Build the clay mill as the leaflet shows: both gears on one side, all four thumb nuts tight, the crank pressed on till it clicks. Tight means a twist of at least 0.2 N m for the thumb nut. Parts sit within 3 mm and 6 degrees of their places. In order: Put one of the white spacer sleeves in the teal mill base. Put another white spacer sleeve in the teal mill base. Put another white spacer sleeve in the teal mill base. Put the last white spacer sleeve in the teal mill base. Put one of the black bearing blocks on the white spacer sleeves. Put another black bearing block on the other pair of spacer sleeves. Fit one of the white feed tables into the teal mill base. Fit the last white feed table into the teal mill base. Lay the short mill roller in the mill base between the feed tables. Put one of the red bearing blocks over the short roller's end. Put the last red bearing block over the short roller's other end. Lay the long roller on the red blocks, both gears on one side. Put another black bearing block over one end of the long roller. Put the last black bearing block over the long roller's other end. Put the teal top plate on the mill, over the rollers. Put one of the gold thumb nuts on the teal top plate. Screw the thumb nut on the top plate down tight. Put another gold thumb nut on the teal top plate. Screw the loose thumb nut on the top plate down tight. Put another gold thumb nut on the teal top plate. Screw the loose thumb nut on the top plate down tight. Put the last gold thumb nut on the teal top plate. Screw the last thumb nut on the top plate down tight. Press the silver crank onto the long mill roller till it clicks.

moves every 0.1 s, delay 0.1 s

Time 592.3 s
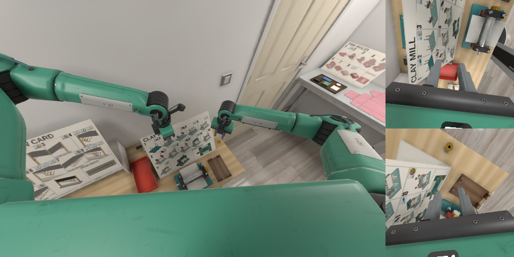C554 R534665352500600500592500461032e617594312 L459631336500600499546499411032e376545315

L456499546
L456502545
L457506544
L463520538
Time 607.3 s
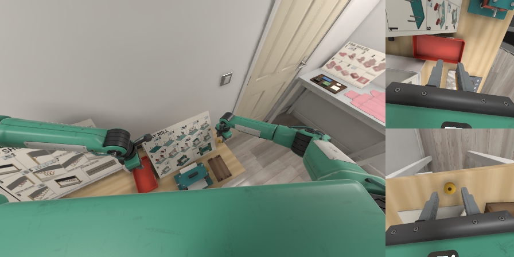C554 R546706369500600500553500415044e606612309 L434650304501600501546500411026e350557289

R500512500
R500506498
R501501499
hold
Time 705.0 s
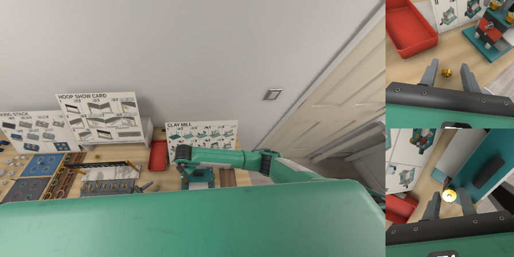C554 R486684307500600500574500433036e579634301 L443695291553553566578499437044e347606235

R502500500500453500500
R501499499500447500500
R501499499500447500500
R501499499500447500500
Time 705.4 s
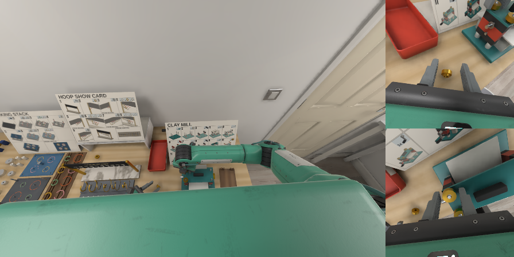C554 R486684307500600501600500495036e579625311 L443695291553553566578499437044e346606235

R501499499499447500500
R501499499499447500500e496473524
R502499499500458500464
R502499499500479500500
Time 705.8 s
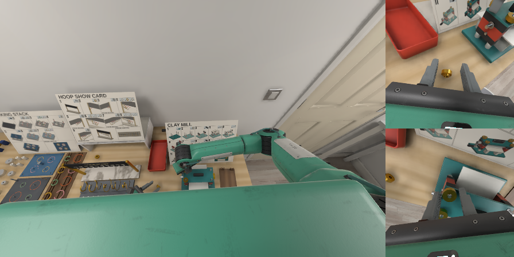C554 R486684308501600501576499565036e577615321 L443695291553553566578499437044e346606235

R501499499
hold
R501499500500512501500
R501499500500532501500
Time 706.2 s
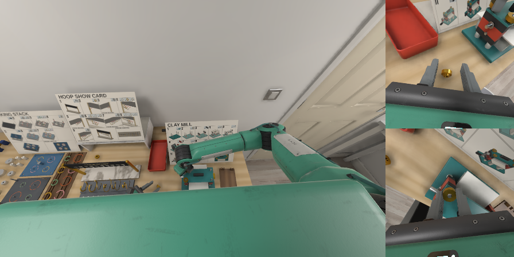C554 R486684307500600500573499569024e577616320 L443695291553553566578499437044e347606235

R501499500500548500500
R501499500500553500500
R501499500500554500500
R501499500501554500500
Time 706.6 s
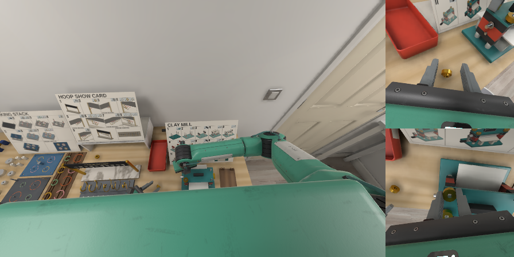C554 R486684307500600500599500513024e579625311 L443695291553553566578499437044e347606235

R502499500501543500500
R502499499500523500500
R502499499
hold
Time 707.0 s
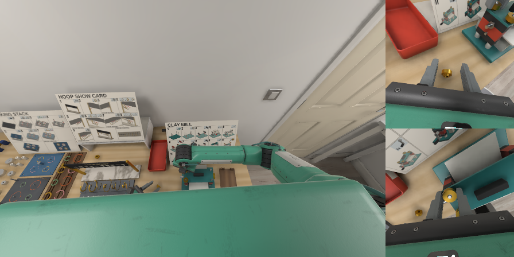C554 R486684308500600500594500466026e579630306 L443695291553553566578499437044e347606235

hold
R502499499500501500515
R502499499500501500511
hold
